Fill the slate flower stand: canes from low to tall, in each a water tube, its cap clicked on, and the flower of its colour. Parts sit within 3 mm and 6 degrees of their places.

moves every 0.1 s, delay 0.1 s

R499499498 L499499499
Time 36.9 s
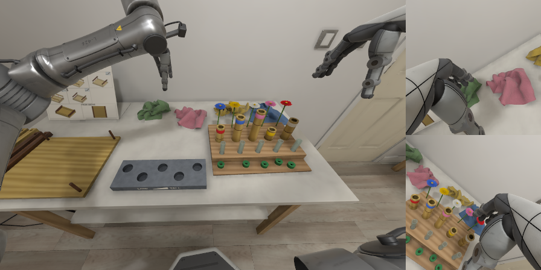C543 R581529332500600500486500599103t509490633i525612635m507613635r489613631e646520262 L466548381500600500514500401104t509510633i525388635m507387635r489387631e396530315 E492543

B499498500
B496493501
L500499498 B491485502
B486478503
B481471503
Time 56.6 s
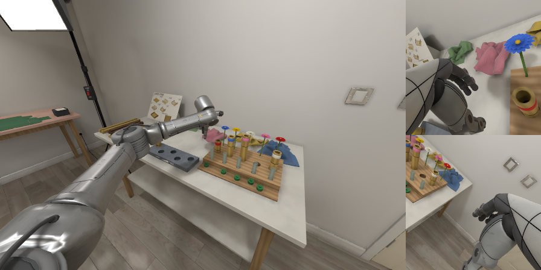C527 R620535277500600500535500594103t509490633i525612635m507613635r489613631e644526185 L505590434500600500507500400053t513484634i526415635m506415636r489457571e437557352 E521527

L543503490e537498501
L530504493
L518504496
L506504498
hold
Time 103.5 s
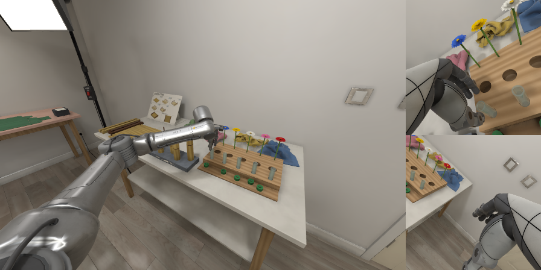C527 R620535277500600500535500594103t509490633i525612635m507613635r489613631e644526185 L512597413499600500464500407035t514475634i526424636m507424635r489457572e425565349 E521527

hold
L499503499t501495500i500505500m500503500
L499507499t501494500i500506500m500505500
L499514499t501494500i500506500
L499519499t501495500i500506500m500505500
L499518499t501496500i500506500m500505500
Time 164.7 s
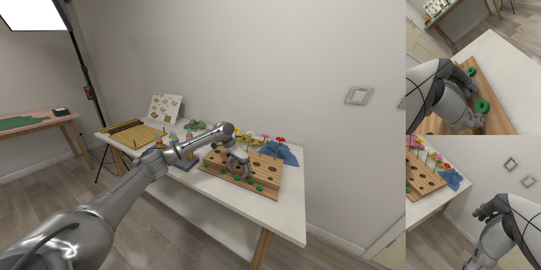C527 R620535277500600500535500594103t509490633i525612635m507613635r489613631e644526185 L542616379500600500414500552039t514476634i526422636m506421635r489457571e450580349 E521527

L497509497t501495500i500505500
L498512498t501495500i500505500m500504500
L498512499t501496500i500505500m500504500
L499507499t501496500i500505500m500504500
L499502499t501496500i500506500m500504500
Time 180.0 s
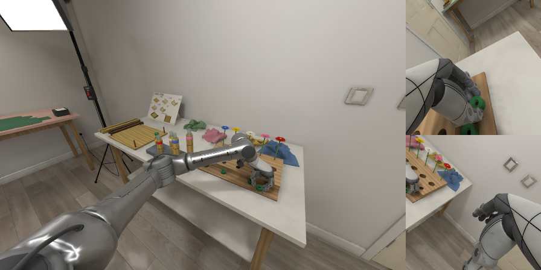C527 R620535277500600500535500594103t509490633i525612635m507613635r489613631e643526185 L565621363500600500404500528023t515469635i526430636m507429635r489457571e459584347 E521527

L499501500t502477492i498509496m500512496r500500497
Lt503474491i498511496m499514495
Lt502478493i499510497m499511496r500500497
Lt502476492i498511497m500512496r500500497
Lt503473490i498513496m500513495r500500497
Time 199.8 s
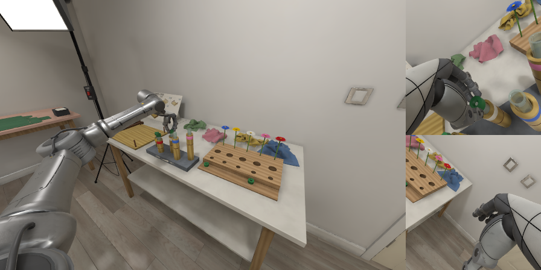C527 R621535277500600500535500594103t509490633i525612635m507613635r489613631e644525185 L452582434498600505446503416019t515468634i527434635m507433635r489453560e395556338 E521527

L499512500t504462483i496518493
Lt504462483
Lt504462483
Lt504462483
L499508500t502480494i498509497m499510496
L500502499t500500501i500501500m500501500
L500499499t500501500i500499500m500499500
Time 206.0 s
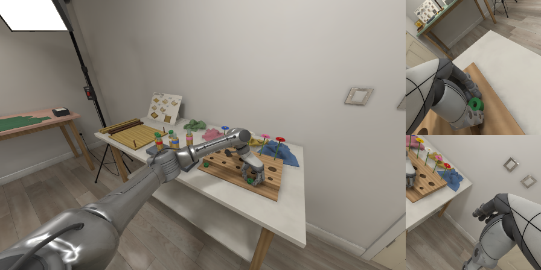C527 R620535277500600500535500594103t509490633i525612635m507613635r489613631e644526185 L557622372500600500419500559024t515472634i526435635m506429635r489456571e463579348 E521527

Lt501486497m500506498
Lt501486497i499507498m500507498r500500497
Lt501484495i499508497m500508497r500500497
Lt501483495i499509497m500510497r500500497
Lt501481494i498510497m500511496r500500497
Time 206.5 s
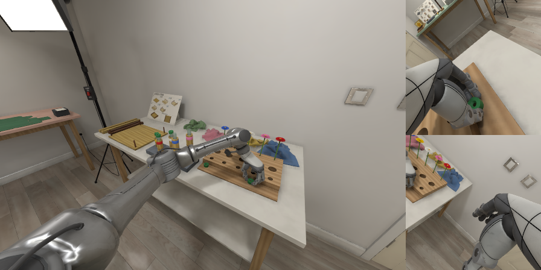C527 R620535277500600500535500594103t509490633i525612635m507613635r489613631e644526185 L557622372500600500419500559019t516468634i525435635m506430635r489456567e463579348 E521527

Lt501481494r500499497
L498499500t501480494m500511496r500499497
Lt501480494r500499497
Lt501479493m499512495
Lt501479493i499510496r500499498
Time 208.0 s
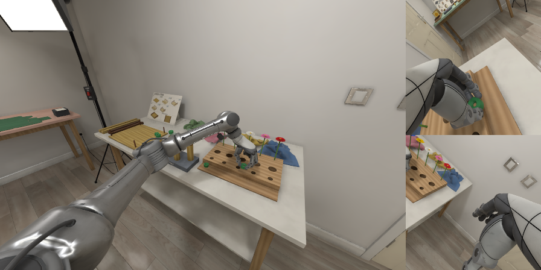C527 R620535277500600500535500594103t509490633i525612635m507613635r489613631e644526185 L546600378500600501409500541018t516468634i526437635m507431635r489454560e451571351 E521527

L463458516499482500500t501475491i497511496
L462460516500481500500t501475491m499515493
L460461517500481500500t501475491
L459462517500481500500t501475491
L459463517500481500500t501474491
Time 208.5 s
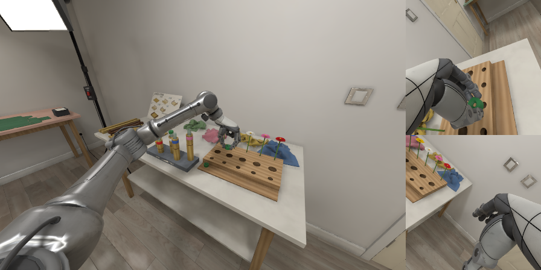C527 R620535277500600500535500594103t509490633i525612635m507613635r489613631e644526185 L527579387500600500400500508018t516468634i526436635m507431635r489454560e432560351 E521527

L458465517500480500500t501474491
L457466517500480500500t501474491
L456467517499481500500t501474491
L455468517500481500500t501474491
L454470518500481501500t501474491
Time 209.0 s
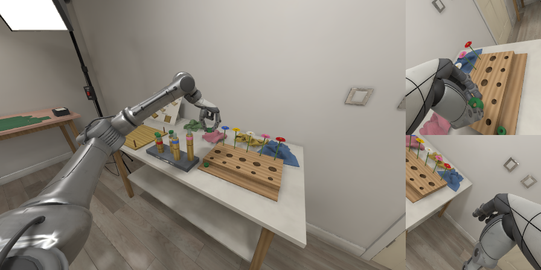C527 R621535277500600500535500594103t509490633i525612635m507613635r489613631e644526185 L505561396501600500404501473018t516468634i526436635m507431635r489454560e417550347 E521527

L453473518500480501500t501474491e479481490
L452475519500480500500t501474491e479482489
L450478519500481500500t501474491
L449482520500482500500t501474491
L450491520501483501500t500474491
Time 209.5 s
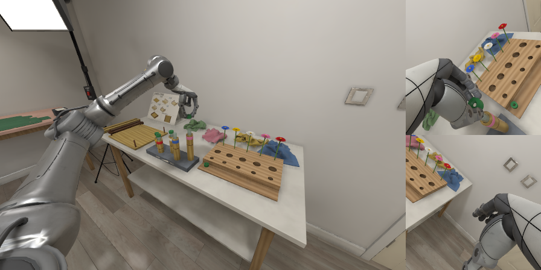C527 R621535277500600500535500594103t509490633i525612635m507613635r489613631e644526185 L480548406501600500419500441018t516468634i526436635m507431635r489454560e404541341 E521527

L453501519501484501500t500474491
L463515515500485501500t500474491
L474526510500487500500t500474491i498510496
L486537505500488500500t500474491
L495542502500488500500t500474491
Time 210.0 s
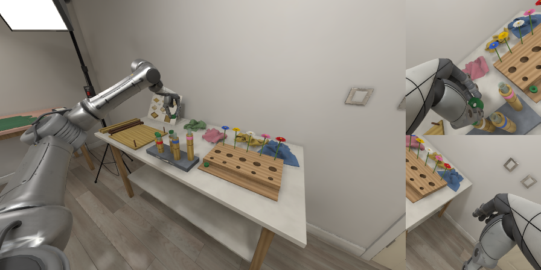C527 R621535277500600500535500594103t509490633i525612635m507613635r489613631e644526185 L461554415501600500438500421018t516468634i526437635m507431635r489454560e395542336 E521527

L500535500501492501500t500474491e492513496
L501522499t500474491e495507497
L500509498t500474491
L500503498500500500500t500474491
Lt500474491
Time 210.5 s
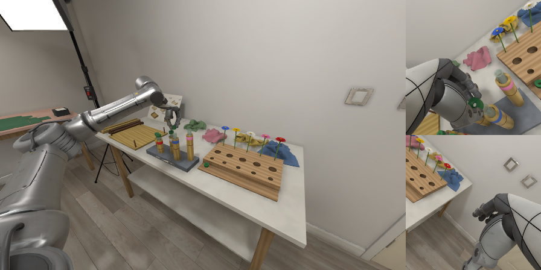C527 R621535277500600500535500594103t509490633i525612635m507613635r489613631e644526185 L461568415500600500446500416018t516468634i526437635m507431635r489454560e390548333 E521527

Lt500474491
Lt500474491
Lt500474491
Lt500474491
L500499499t500474491
Lt500474491
Lt500474491
Lt500474491
Lt500474491
L500501498t501467486i497514495m499519491
L500505498500500499500t501465485i497515494
L500510498501500498500t501465484m498520490
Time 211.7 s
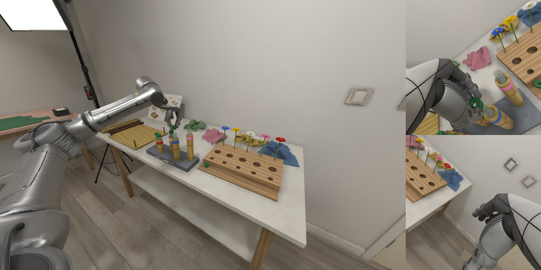C527 R621535277500600500535500594103t509490633i525612635m507613635r489613631e644526185 L461568415500600500446500416018t516468634i526437635m508431635r489454560e390548333 E521527

L501514498502500498500t501465485
L501515498t501465485
L500511499t501466485
L499509499t501466485
L500508499t501466485
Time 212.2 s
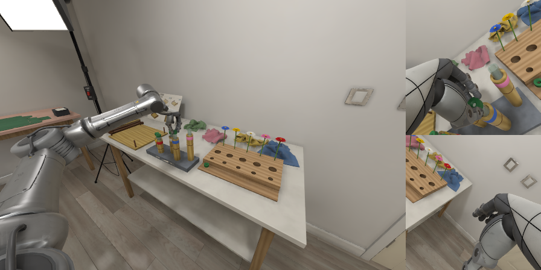C527 R621535277500600500535500594103t509490633i525612635m507613635r489613631e644526185 L462575415502600502446503416017t516467633i525437635m505431635r489454560e388551332 E521527

L500507499t501466485
L499507499t500466485
L499509499t500466485
L499511499t500466485
L499512500t500466485
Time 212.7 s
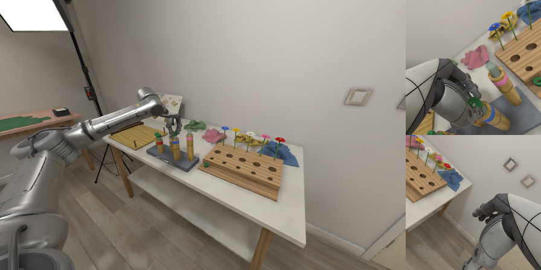C527 R621536277500600500535500594103t509490633i525612635m507613635r489613631e644526185 L462577415502600503446504416017t516467633i525437635m505431634r489454560e387553332 E521527

Lt500466485m501519491
Lt504464484i497516493m501518492
Lt504465484
Lt504465484
L499507499t502481494i498508497m500510497
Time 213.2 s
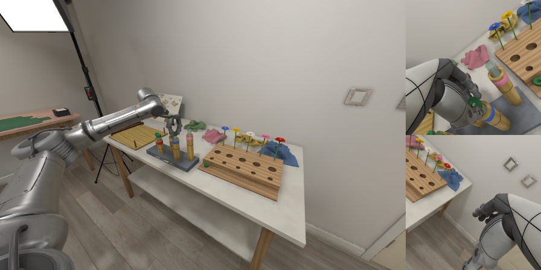C527 R621536278500600500535500594103t509490633i525612635m507613635r489613631e644526185 L462577415502600503446504416017t516467633i526437634m506431634r489454560e388553332 E521527

L499501499t500500501i500500501m500501500
L500498499t500501500i500499500m500499500
hold
L499499498t500499499i500499499
Lt500500499i500499500m500499500
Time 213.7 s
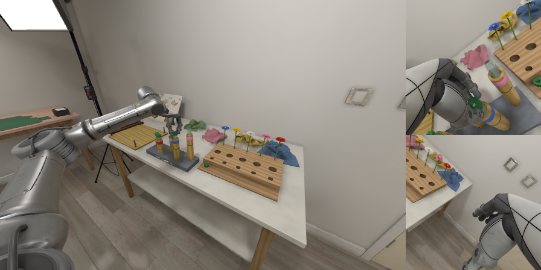C527 R621535277500600500535500594103t509490633i525612635m507613635r489613631e644526184 L462577414502600502446503416021t515469634i526435635m506429635r489454560e388552332 E521527

Lt499504500i500495500m500495500r500500501
Lt499507500i500487500m501491500r500502505
Li500489500r500501506
Lt499503501i500494501m501497501r500501506
L500495499t500502501i500498501r500501506
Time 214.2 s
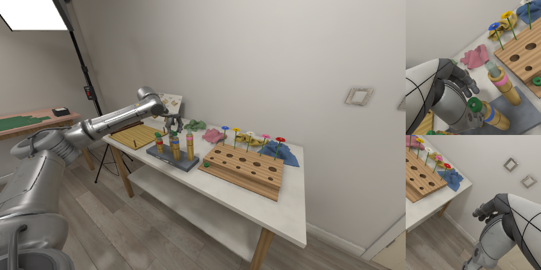C527 R621535277500600500535500594103t509490633i525612635m507613635r489613631e644526185 L462577414502600502446503416038t514476633i526423635m507420635r489455565e388552331 E521527

L500489499m500501500
L501479499500497500500m500501500r500501503
L503467498500493500500
L509459497500488500500
L517458495500484500500
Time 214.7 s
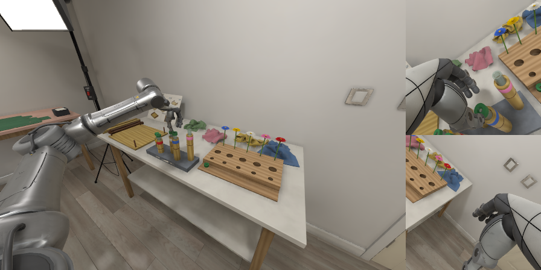C527 R621535277500600500535500594103t509490633i525612635m507613635r489613631e644526185 L463567414502600502451503413039t514477634i526422636m507421636r489457571e390549333 E521527

L526464494500481500500
L532470493500481500500
L536479492500481500500
L537487490500481500500e539489519
L538495490500481501500e539493517
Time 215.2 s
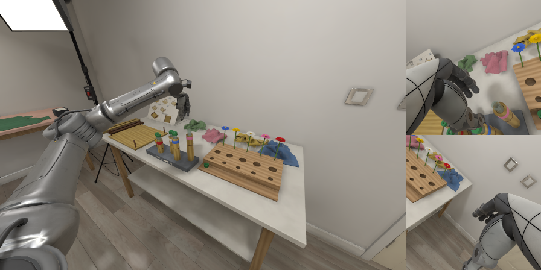C527 R621536277500600500535500594103t509490633i525612635m507613635r489613631e644526185 L480551411502600502487502401039t514477634i526422636m507422636r489457571e407541343 E521527

L537502489500481501500e540496516
L535510490499481500500e539500514
L532516491499481500500e536497511
L528522492499481500500e530490507
L524526492500481500500e526488505
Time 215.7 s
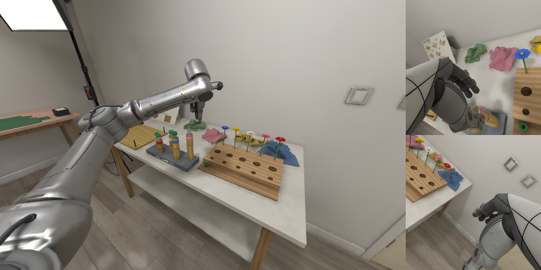C527 R621535277500600500535500594103t509490633i525612635m507613635r489613631e644526184 L498557406501600501522501402039t514477634i526422636m507422636r489457571e425538349 E521527

L520530493500481500500e525490504
L516533495500481500500e524491503
L512535496500481500500e523491502
L509536497499481500500e523493502
L505536498499481499500e522494502
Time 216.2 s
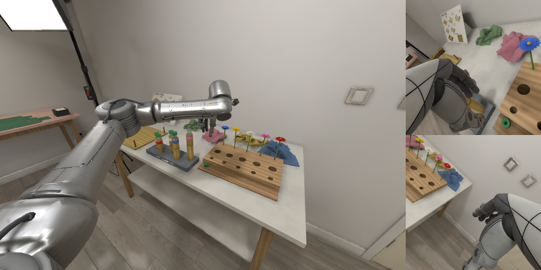C527 R620535277500600500535500594103t509490633i525612635m507613635r489613631e644526185 L506575404500600501554501416039t514477634i526422636m507422636r489457571e436533350 E521527

L503537498500481499500e521494501
L500539499500481500500e522497501
L498540499499481500500e523503502
L496540500499480500500e522507502
L494541501500480500500e522509502
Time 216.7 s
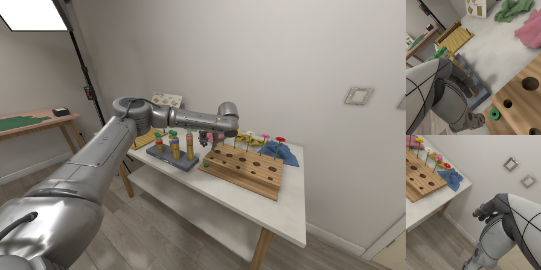C527 R620535277500600500535500594103t509490633i525612635m507613635r489613631e644526185 L507596404500600500580500440039t514477634i526422636m507422636r489457571e446533351 E521527

L494541501500482500500e520516503
L494540501500483500500e517523503
L495534501500487500500e515523503
L496525500500492500500
L498514499500496500500
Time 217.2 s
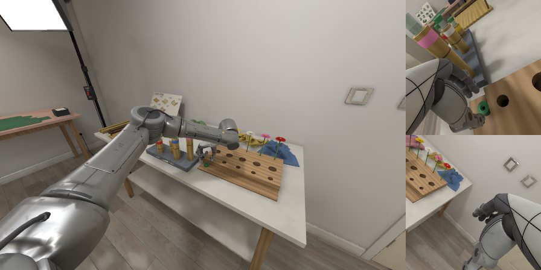C527 R620535277500600500535500594103t509490633i525612635m507613635r489613631e644526184 L505613405500600500593500462039t514477634i526422636m507422636r489457571e453540352 E521527

hold
L499500499
hold
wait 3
L498499500
hold
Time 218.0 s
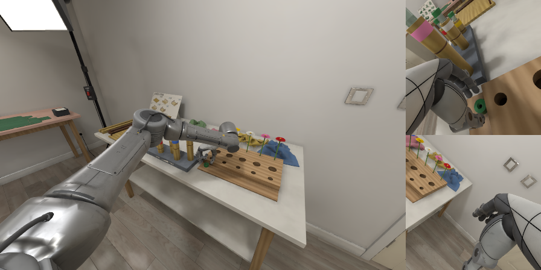C527 R620535277500600500535500594103t509490633i525612635m507613635r489613631e644526185 L505616405500600500593500464039t514477634i526422636m507422636r489457571e454543352 E521527

hold
hold
L498501499500501500500t501496500i500504500m500504500
L498504499500502500500t501494500i500506500m500506500
L498509499500503500500i500506500m500506500
L498512499500503499500t501496500i500506500m500506500
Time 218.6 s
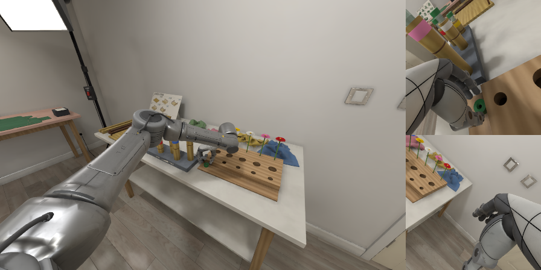C527 R620535277500600500535500594103t509490633i525612635m507613635r489613631e644526185 L504618405500600500592500462029t515472634i526428636m507427636r489457571e453544352 E521527

L498511500t501496500i500506500m500506500
L498508500t501496500i500506500m500506500
Lt500501500i500506500m500501500
Lt500495499i499503499m500503499
L500502499500501500500t502483495i498507497m500508496r500500498
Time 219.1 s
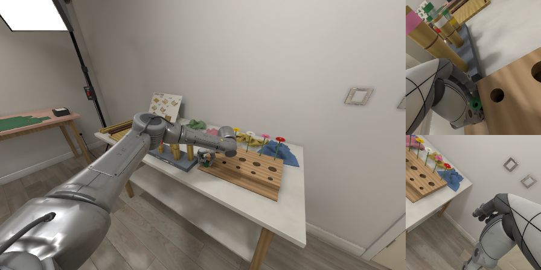C527 R620535277500600500535500594103t509490633i525612635m507613635r489613631e644526185 L504621405500600500592500461023t515471635i526434636m507432636r489457571e453546353 E521527

Lt503473491i498511495m499512495r500500497
Lt503471489i498513495m499513494r500500497
Lt503472490r500500497
Lt502473491r500500497
Lt502473491r500500497
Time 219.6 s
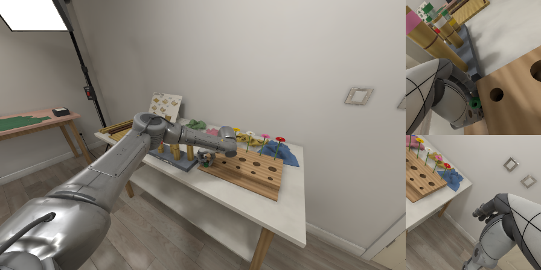C527 R620535277500600500535500594103t509490633i525612635m507613635r489613631e644526185 L504621405500600500592500460019t515468634i526435635m506432635r489457566e453546353 E521527

Lt502473490r500499497
Lt502473490r500499497
L499500499t502473490r500499497
L499494499t502473490
L499486499500502500500t502473490m500514494r500499498
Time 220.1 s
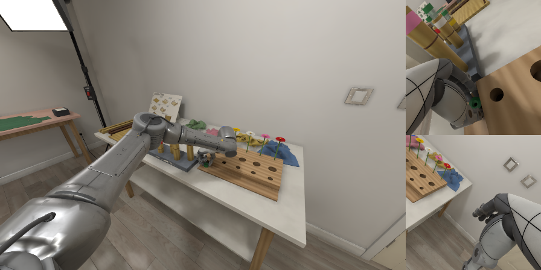C527 R620535277500600500535500594103t509490633i525612635m507613635r489613631e644526185 L504621405500600500592500460019t516468634i526435635m506432635r489455562e453546353 E521527

L499474499500507500500t501477492i498511496m500512495
L499466499500512500500t501482494i498509497m500510496r500499499
L499462499500516500500t501480494m500511496r500499499e487476497
L500462499500518499500t501477492i498510496m500512495e485474496
L500463499500519499500t502474491i498512496m499513495
